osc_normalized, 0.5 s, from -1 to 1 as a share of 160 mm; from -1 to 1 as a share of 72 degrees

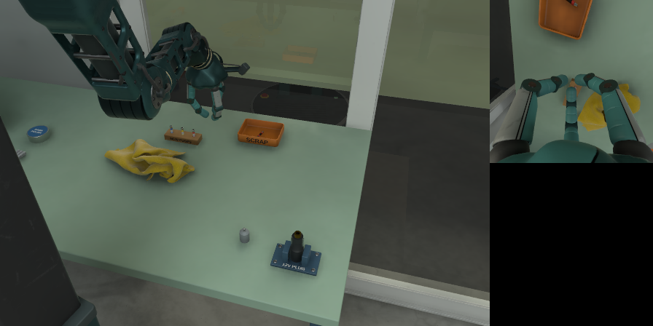R 558 135 86, 7 0 -100, -100 2 -7, 14, tips 0 -15 152, 13 8 153, -13 8 152. Base. Camera -250 -445 708, 67 40 -62, 50 -87 -3

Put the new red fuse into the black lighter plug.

[-0.160, 0.223, -0.091, -0.004, 0.043, 0.054, 0.81, 0.000, 0.000, 0.000, 0.000, 0.000, 0.000, 0.000, 0.000, 0.000, 0.000, 0.000, 0.000]
